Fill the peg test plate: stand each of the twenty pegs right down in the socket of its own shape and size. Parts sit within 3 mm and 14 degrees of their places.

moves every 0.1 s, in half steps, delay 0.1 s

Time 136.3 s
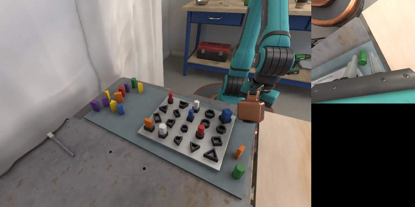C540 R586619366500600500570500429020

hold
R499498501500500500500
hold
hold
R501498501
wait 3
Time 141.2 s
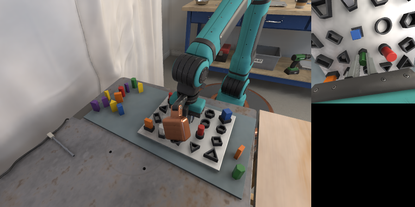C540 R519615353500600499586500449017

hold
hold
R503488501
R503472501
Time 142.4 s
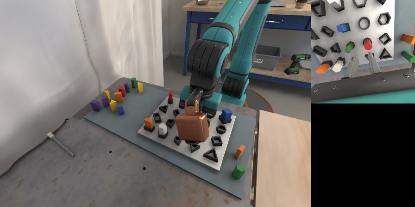C540 R530602339499600500588501452027

R598500376499484498500
R596504375499484498500
R590514386499484498500
R578526401500484500500
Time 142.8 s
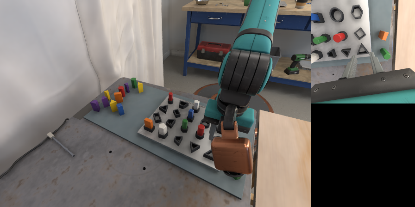C540 R544602320499600500591501460035

R560534426500486500500
R539538452500488500500
R520532475499490498500
hold
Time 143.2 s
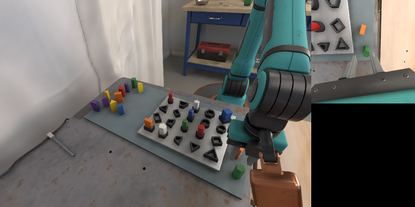C540 R553607309499600501594502466035

hold
hold
hold
R501498502
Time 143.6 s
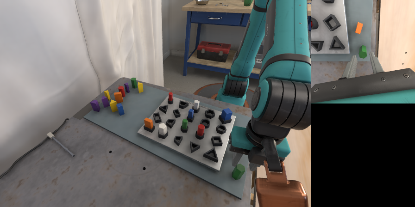C540 R553609308499600500595501468035

hold
R501502502
R501512502500502500500
R499526503
R499542503
R499546503
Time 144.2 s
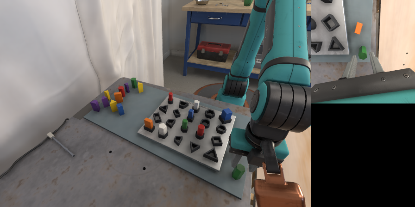C540 R553612308500600501595501468035

R500542500
R501530502
hold
hold
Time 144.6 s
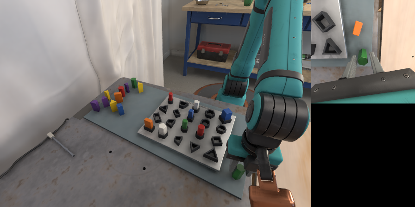C540 R553618308499600501595501468035

hold
R501498502497500499465
hold
hold
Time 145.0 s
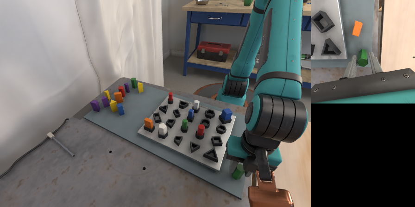C540 R553618308500600500595500468022

R499498503500500500500
hold
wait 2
R500482500
R500466500
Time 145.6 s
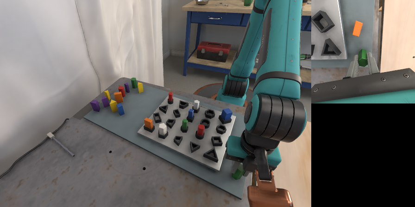C540 R553618308500600500595500468022

R501438502
R500414506
R501396527500496500500
R501388552500490500500
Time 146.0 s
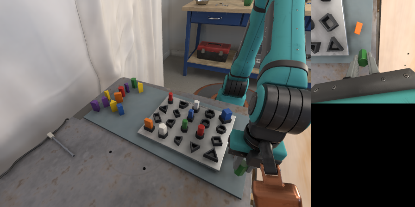C540 R553608308500600500595500468022

R500406589500484500500
R503428619500480500500
R502458639500478500500
R503480648500476500500
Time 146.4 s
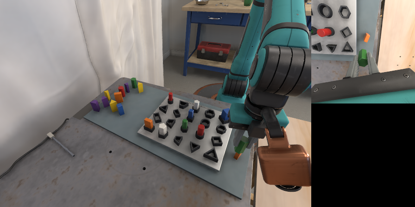C540 R553596323500600499597500477022

R503506649502476500500
R503528642502476500500
R504550617502476500500
R504564584502476500500
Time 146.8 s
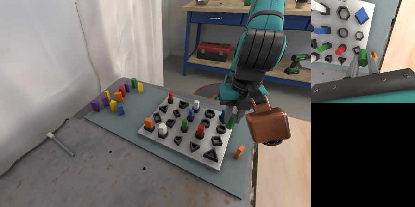C540 R554598344500600500599500489022

R501562548500480500500
R502552524
R501532510
R500516504500498500500
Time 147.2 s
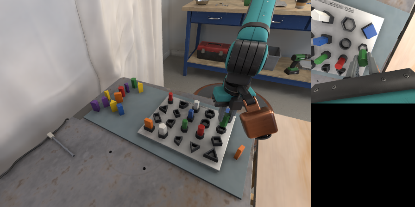C540 R554607350500600500600500497022

hold
hold
R502498502
hold
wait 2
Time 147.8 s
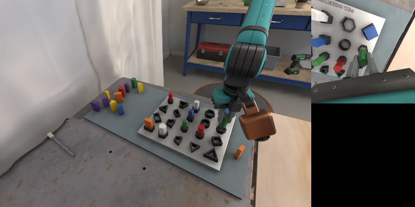C540 R554608350500600500600500498022

R500504502
R500510502500498502500
R500516502
R500518502
R500522502
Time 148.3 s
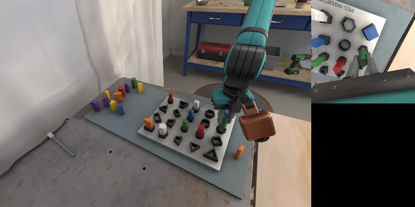C540 R554610350500600500600500498022

R500524502
R500524502
R502522502
hold
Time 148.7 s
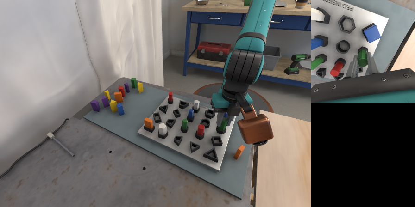C540 R554614350499600500600501499022

hold
R500502502
hold
hold
R500500502500500500515
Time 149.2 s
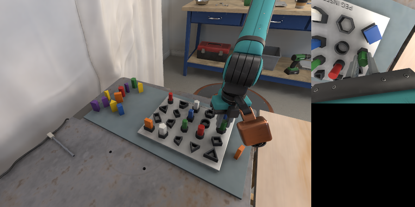C540 R554615350499600500600501499022

R500500502500500500510
hold
hold
hold
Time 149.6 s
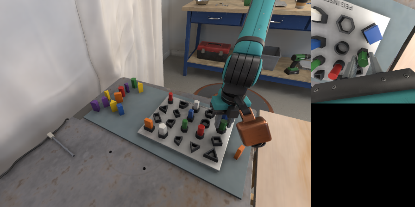C540 R554615350499600500600501499032

hold
R500490500
R500476500
R502456498
R504436494
R508426474500510500500
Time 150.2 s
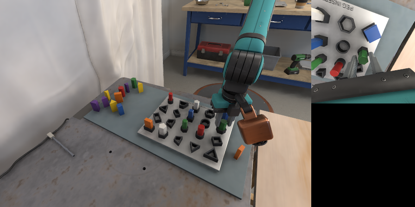C540 R554611350499600500600501499032

R515430442500526500500
R524450409500550500500
R528474386500574500500
R529500386498590498492
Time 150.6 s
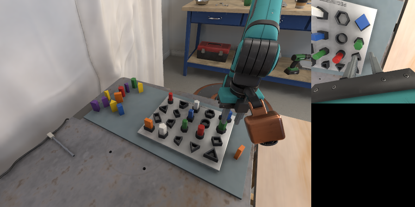C540 R556602339499600500598501479032

R526520400498600498500
R521532425497596499500
R515534453499586498500
R509528474499564498500
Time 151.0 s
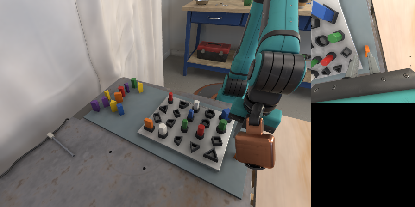C540 R560606326500600500576500435024

R504518489500540500500
hold
R500500500
hold
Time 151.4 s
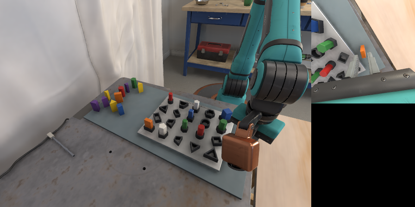C540 R560608324500600500564500423024

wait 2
R500510503
R500522503
R500540503
R499550502
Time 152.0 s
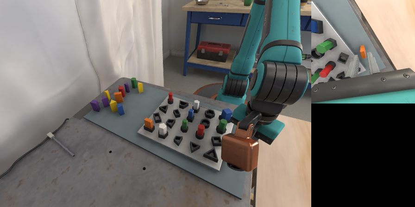C540 R560610324500600500564500423024

R500548503
R502540501
R502524501
hold
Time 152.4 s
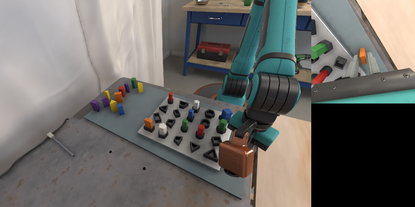C540 R560617324500600500564500423024

hold
R500498503500500500476
hold
hold
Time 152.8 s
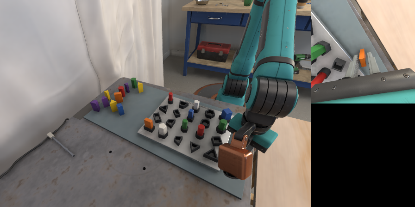C540 R560618324500600500564500423012

R499498502
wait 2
R500482503
R500464503
R500436503
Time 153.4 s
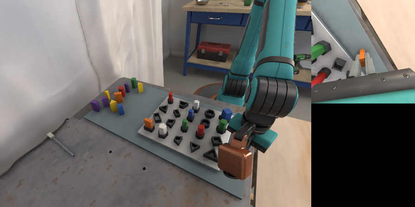C540 R560617324500600500564500423011

R498412506498498499500
R482396522500488500500
R461390543500476500500
R436406569500462500500
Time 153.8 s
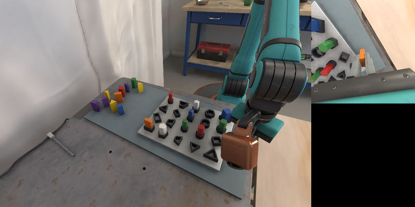C540 R558604326500600500567500426011

R417432592500450500500
R403460606500442500500
R396480615500438500500
R393492618500436500500
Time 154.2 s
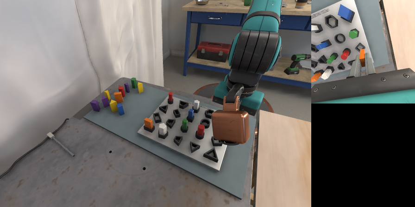C540 R545595340501600500585499447011

R393498619501436502500
R391500620501436502500
R391502619501436502500
R393512619501436502500
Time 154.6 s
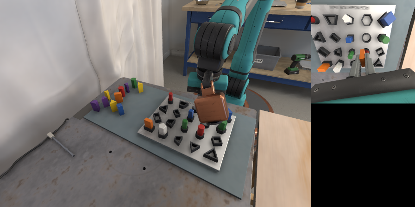C540 R529595357501600499597499477011

R401530611500436502500
R420550590500438502500
R442566566500440502500
R467566537500452502500
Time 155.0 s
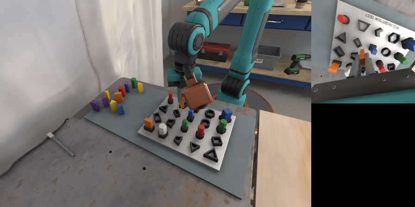C540 R516601372501600499600499510011

R484556519502468502500
R495534507
R499516504500492500500
hold
